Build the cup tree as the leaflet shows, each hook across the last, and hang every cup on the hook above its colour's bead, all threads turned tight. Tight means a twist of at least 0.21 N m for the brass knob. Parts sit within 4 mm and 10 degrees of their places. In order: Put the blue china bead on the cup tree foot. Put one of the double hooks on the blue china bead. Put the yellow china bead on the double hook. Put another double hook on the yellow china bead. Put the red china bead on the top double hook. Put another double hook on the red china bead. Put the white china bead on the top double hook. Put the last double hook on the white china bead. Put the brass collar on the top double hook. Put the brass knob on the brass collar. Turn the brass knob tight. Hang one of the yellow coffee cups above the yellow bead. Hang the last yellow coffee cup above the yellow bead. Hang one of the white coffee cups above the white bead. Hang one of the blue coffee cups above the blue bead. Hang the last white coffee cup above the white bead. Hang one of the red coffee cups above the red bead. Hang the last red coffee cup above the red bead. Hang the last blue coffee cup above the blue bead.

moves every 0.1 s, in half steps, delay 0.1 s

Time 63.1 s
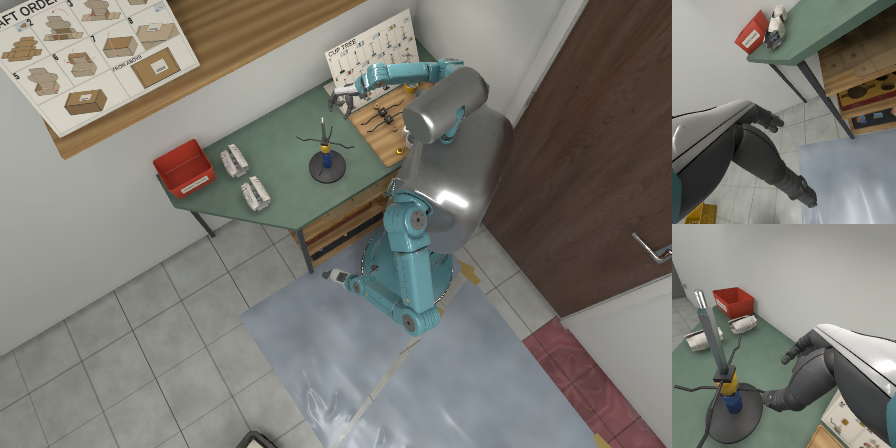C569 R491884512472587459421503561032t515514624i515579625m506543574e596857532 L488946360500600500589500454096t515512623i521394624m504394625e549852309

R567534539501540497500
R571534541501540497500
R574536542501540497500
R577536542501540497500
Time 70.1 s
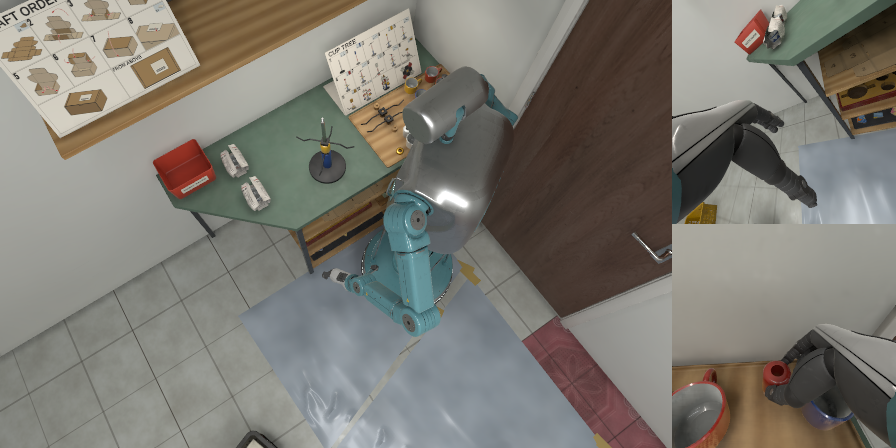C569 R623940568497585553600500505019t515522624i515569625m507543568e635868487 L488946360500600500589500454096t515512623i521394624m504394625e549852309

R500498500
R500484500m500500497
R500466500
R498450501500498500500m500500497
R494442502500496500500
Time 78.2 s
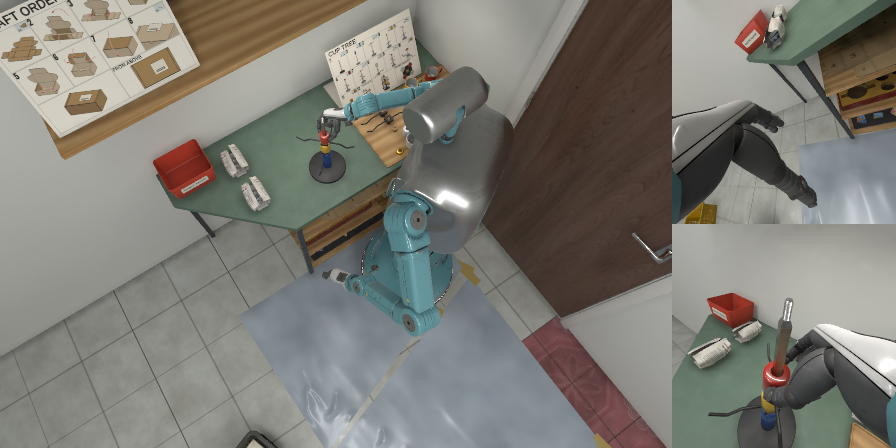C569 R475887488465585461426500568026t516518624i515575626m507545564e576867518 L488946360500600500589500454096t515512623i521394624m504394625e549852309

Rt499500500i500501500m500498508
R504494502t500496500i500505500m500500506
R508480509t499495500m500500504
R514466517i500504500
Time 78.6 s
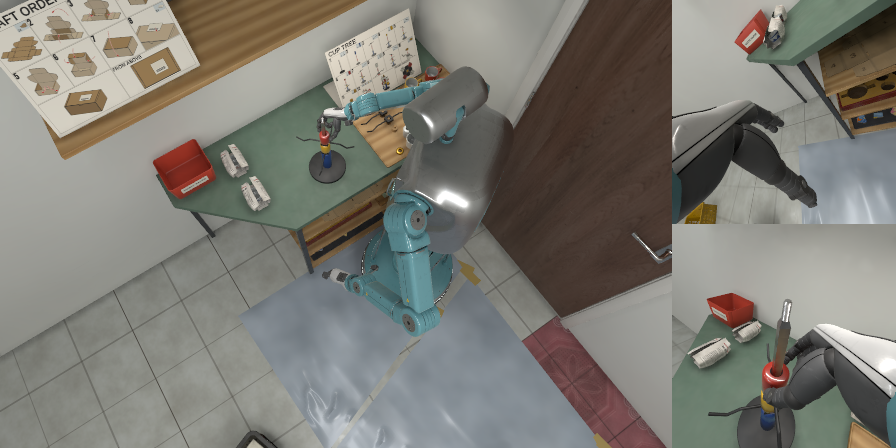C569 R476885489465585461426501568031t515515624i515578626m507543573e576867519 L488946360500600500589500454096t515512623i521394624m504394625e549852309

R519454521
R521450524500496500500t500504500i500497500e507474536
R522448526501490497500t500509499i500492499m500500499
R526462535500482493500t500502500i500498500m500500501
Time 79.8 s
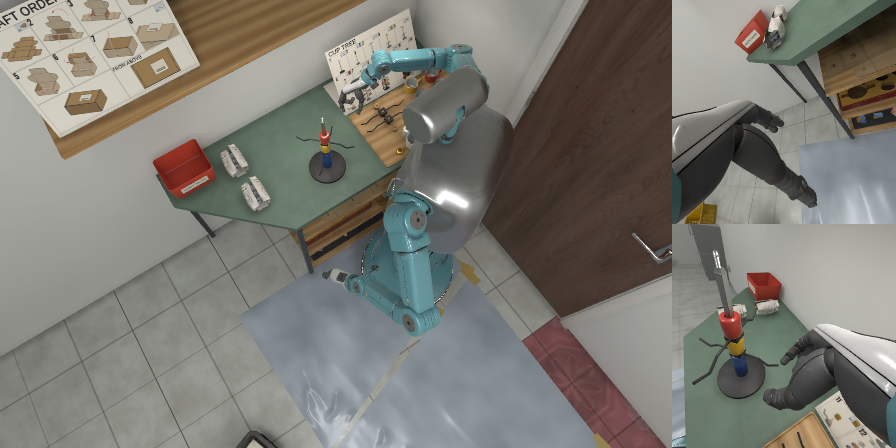C569 R504890517500587451404513523028t515517624i515576625m507543574e600846540 L488946360500600500589500454096t515512623i521394624m504394625e549852308

R577562554498468501500
R578562551498472504500
R578562548499474506500
R577564547500478507500
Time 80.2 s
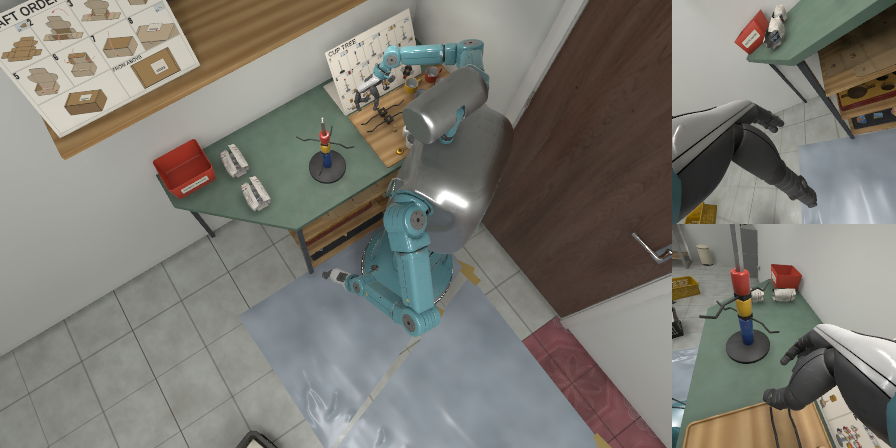C569 R520903529508587451401511503028t515517624i515576625m507543574e609843540 L488946360500600500589500454096t515512623i521394624m504394625e549852308

R577568547501480509500
R573574545501484509500
R567578539501484509500
R556580532503486508500
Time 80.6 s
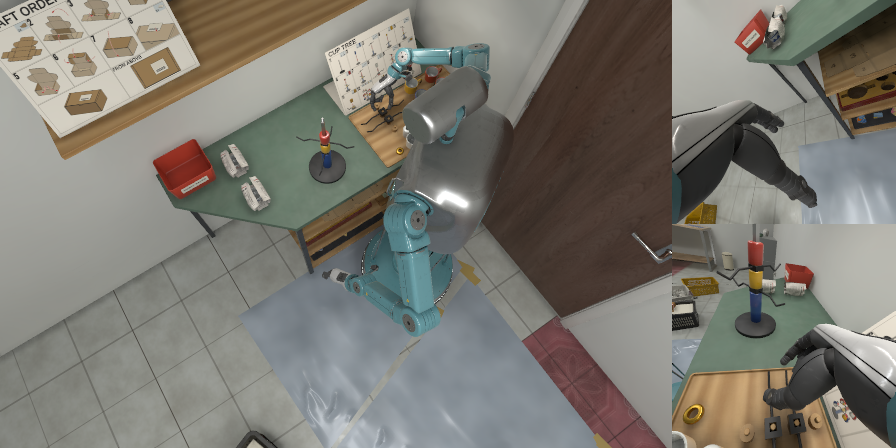C569 R536918538508587452401504491028t515517624i515576625m507543574e613847536 L488946360500600500589500454096t515512623i521394624m504394625e549852308

R540576524503488508500
R524564515503492505500
R512548507502496503500
R504530502
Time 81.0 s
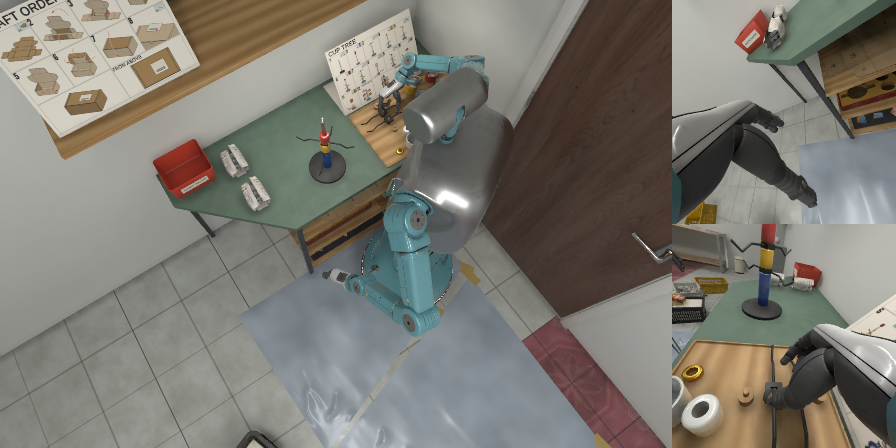C569 R542932542507588453401500485028t515517624i515576625m507543574e609855532 L488946360500600500589500454096t515512623i521394624m504394625e549852308

hold
hold
hold
R499510503
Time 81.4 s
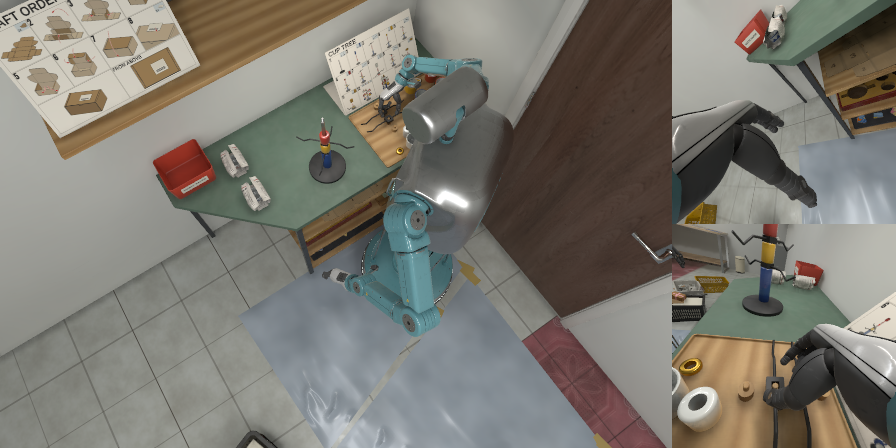C569 R542933542507588453401500485028t515517624i515576625m507543574e608855532 L488946360500600500589500454096t515512623i521394624m504394625e549852308

R498520504500498500500
R497530502
R498534501
R501532502503500501500
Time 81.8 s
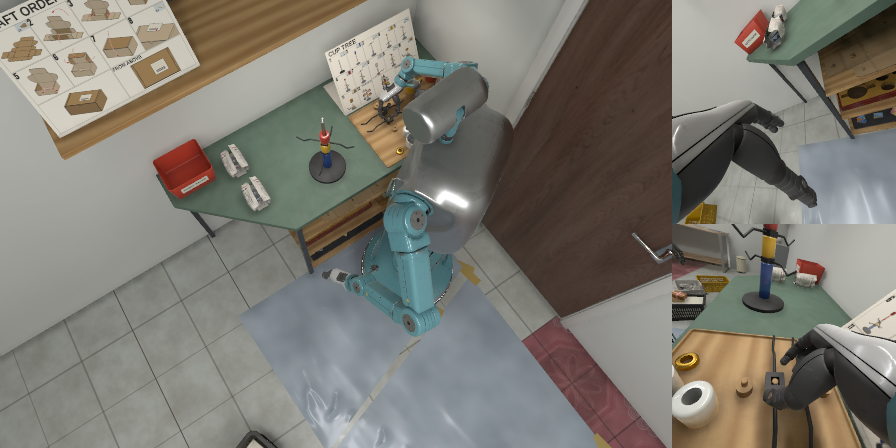C569 R541939542508588453401500484028t515517624i515576625m507543574e602859530 L488946360500600500589500454096t515512623i521394624m504394625e549852308

R500524500
R500512500
hold
hold
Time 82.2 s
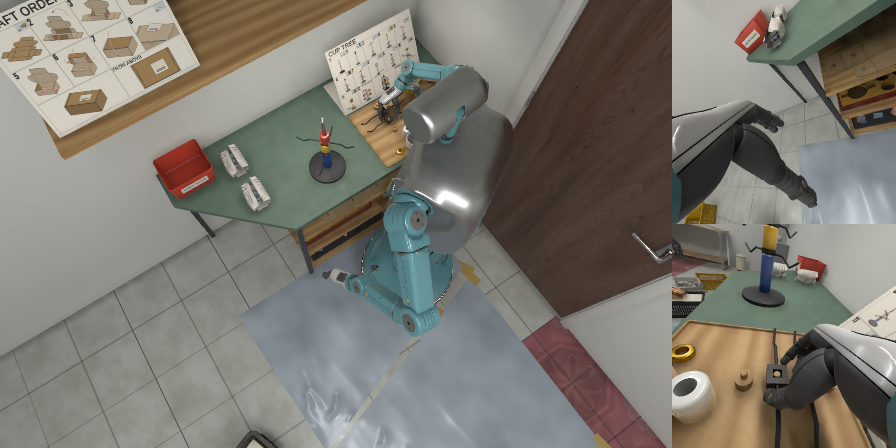C569 R541942542507589454401500484028t515517624i515576625m507543574e600860529 L488946360500600500589500454096t515512623i521394624m504394625e549852308

Rt500503500i500498500
Rt500505500i500496500
Ri500496500
Rt500504500i500496500
Rt500504500i500496500
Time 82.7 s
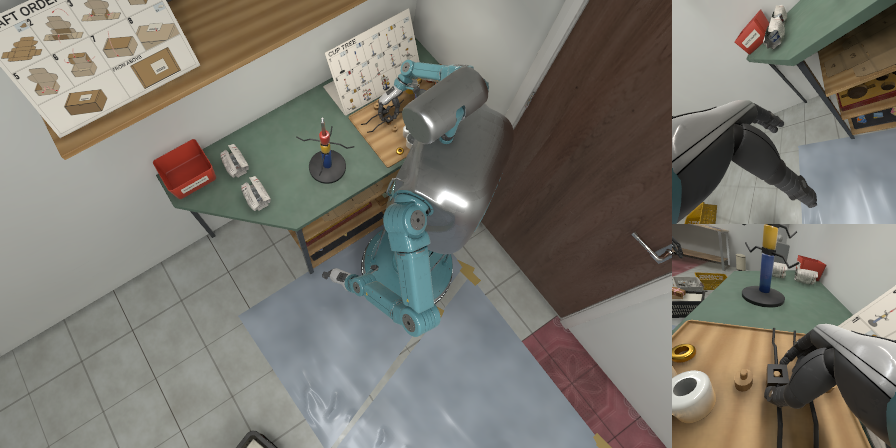C569 R541942542507589454401500484022t515521624i515572625m507543574e600860529 L488946360500600500589500454096t515512623i521394624m504394625e549852308

Ri500496500
Rt500504500i500501500
Rt500501500i500499500
Rt500504499i500495499m500500498
Rt500504499i500493499m500500497
Rt500505499m500500497
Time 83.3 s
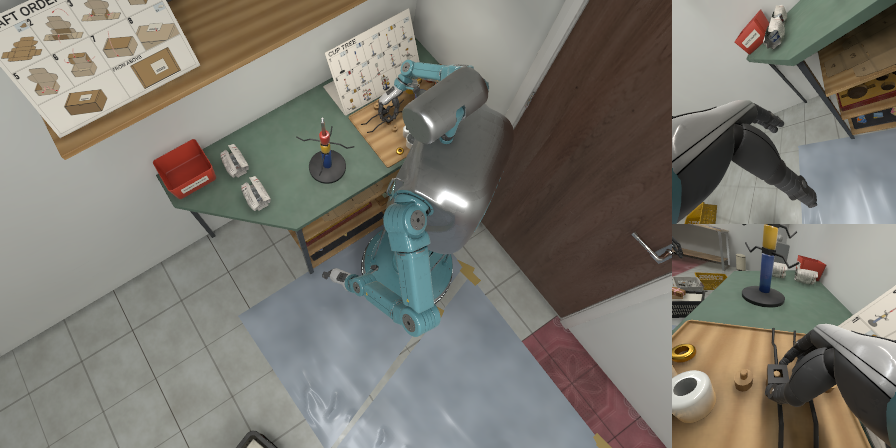C569 R541942542507589454401500484018t516524624i515570625m507543573e601860529 L488946360500600500589500454096t515512623i521394624m504394625e549852308

Rt500506499i501494499m500500497
Ri501494499m500500497
Rt500507499m500500497
Rm500500497
Rm500500497
R500492500i501493499m500500497
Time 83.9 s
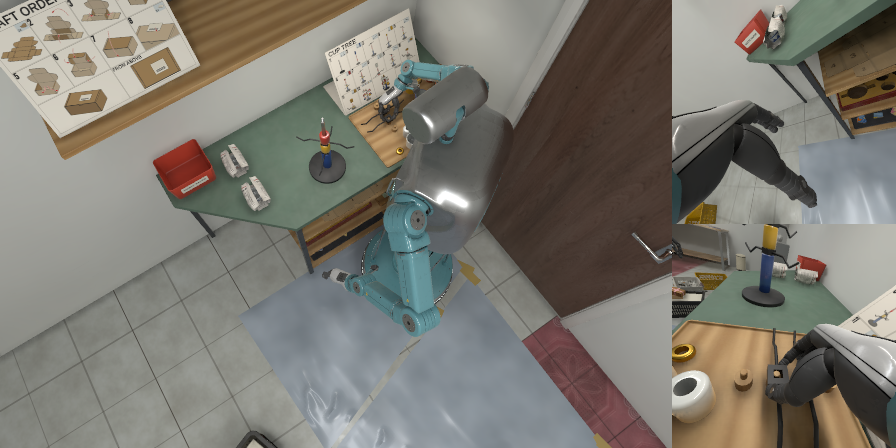C569 R541942542507589454401500484017t515524624i515569625m507543568e601860529 L488946360500600500589500454096t515512623i521394624m504394625e549852308

R500476500t500506499i501494499m500501498
R497456499498498501500
R495440496496496501500i500494499
R485424488494494502500
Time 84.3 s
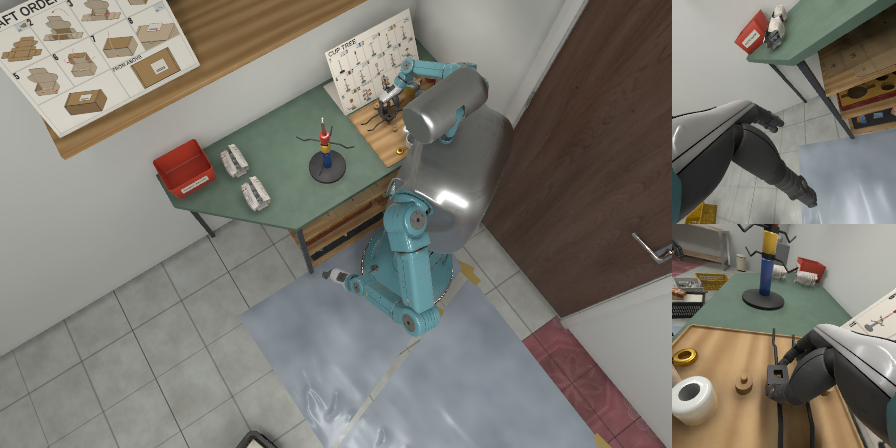C569 R541936542508588454401500483018t515524624i516569625m507544565e606857531 L488946360500600500589500454096t515512623i521394624m504394625e549852308

R471414478492490503500t501508498i501492498m500500499e517464525
R460408469490486507500t501509498i501491498e504468524
R452408465490484507500t501511498i502490498m500501498
R451410463490486507500t501512497i501489497
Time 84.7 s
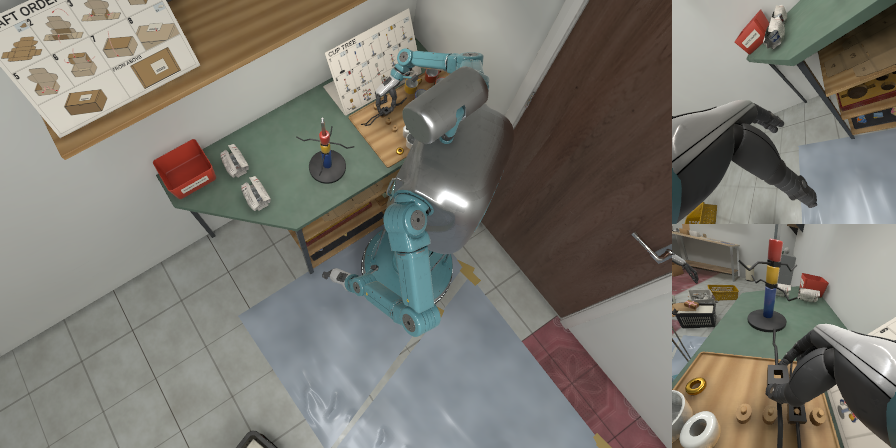C569 R535918537509586450403496475017t515524624i515569625m507544564e608850536 L488946360500600500589500454096t515512623i521394624m504394625e549852309

R450412461490484507500t501513497i502487497
R449412460492484506500i501487497
R448412458492482506500t501513497
R449412457494482506500
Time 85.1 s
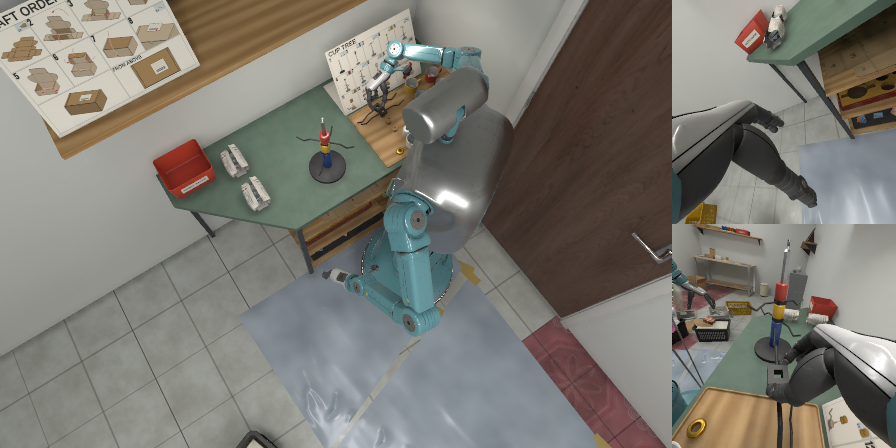C569 R524899529512583446407490465017t515525624i515569625m507545563e603848538 L488946360500600500589500454096t515512623i521394624m504394625e549852309

R448412455494480506500
R447414454496478505500
R444416453501478504500
R442418450502478503500
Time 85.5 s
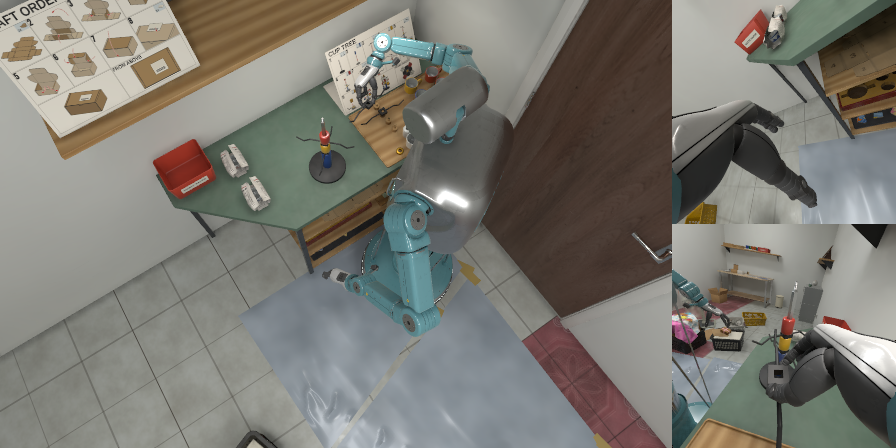C569 R514881519517583446414486451017t515525624i515569625m507545563e591847540 L488946360500600500589500454096t515512623i521394624m504394625e549852309

R438420448504478502500
R435424447506478501500e407480498
R433430446507480500500e403474493
R429434444507482500500e398470484
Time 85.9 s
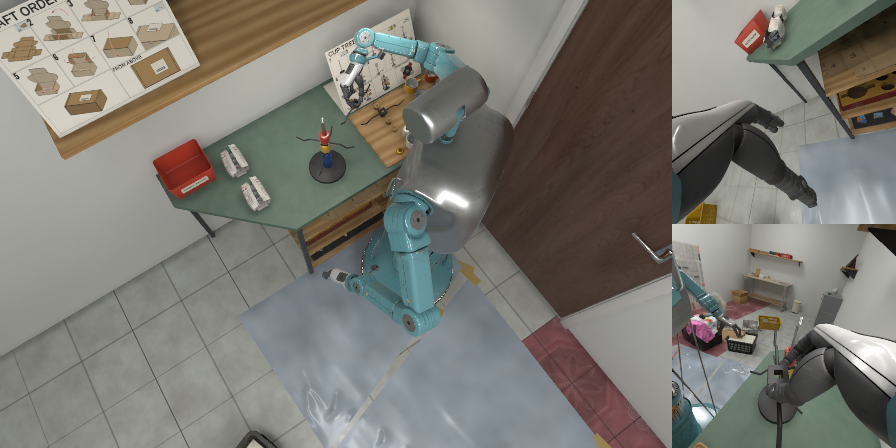C569 R501865509524585453423487438017t515525624i515569625m507545563e572843539 L488946360500600500589500454096t515512623i521394624m504394625e549852309

R425436442507482500500
R425442442509482499500
R425450442511482498500
R429464444509482496500
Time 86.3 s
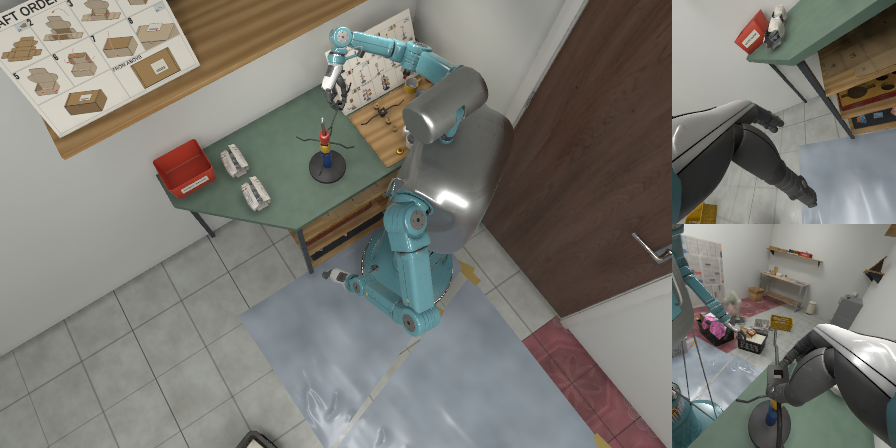C569 R486852497531587462432492427017t515525624i515569625m507545563e550835532 L488946360500600500589500454096t515512623i521394624m504394625e549852309

R436484451509484496500
R455504465509486499500
R475518481507490500500
R490520492504494499500
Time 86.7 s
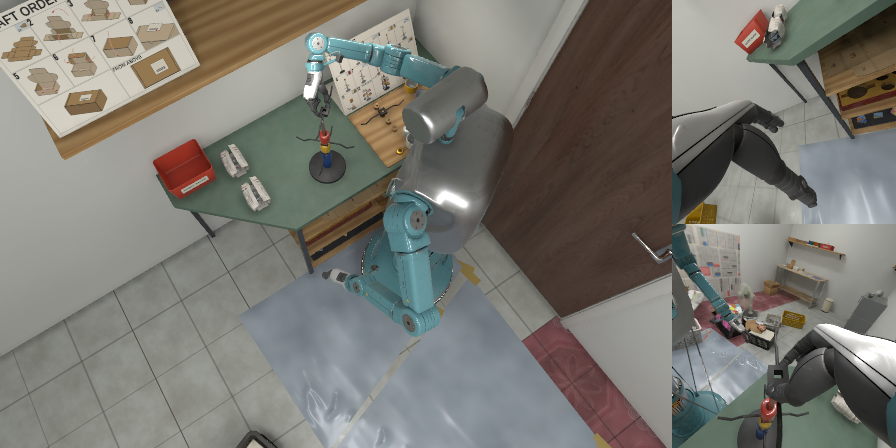C569 R475850488537588471441499419017t515525624i515569625m507545563e536828522 L488946360500600500589500454096t515512623i521394624m504394625e549852309

R497512499
hold
hold
hold
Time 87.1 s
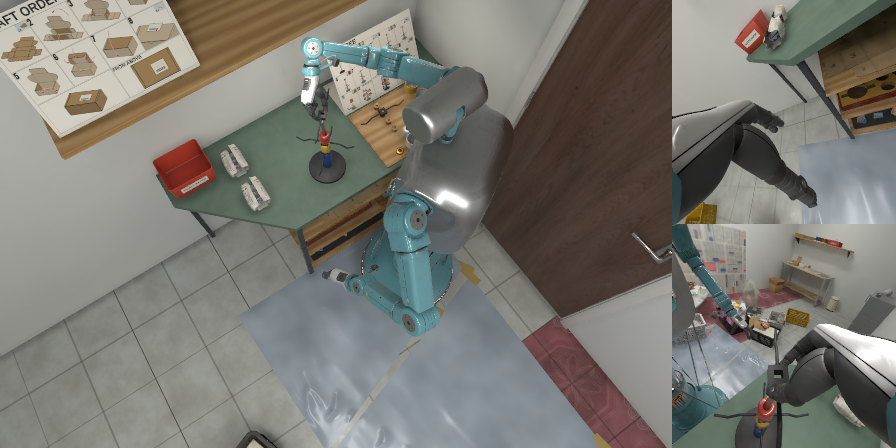C569 R474853488538589473442500418017t515525624i515569625m507545563e536828522 L488946360500600500589500454096t515512623i521394624m504394625e549852309

R500508500
R499520498499500498500
R499526498
R500526500
R500526500
